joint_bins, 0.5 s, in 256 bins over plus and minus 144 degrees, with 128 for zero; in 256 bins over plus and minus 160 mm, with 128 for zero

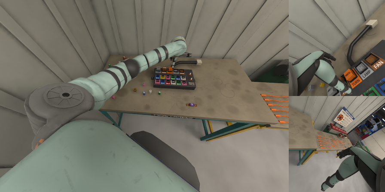R joints 110 123 -87 121 -121 93 -161, 357 -473 377, 0 0 -100, 91 -42 0, 81, tips 13 -10 103, 18 89 104, 3 90 105. L joints 63 27 -38 57 50 -94 91, 668 226 118, 1 -1 -100, -85 -53 -1, 60, tips 13 10 103, 13 -89 104, 5 -37 63. Torso joints 337. Base. Camera 73 40 575, 44 33 -83, 57 -82 -3

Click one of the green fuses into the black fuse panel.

128 128 128 128 128 128 128 255 128 128 128 128 128 128 128 128 128 124 131 128 139 131 123 131 111 128 114 129 128 142 129 128 128 128 128 128 128 128
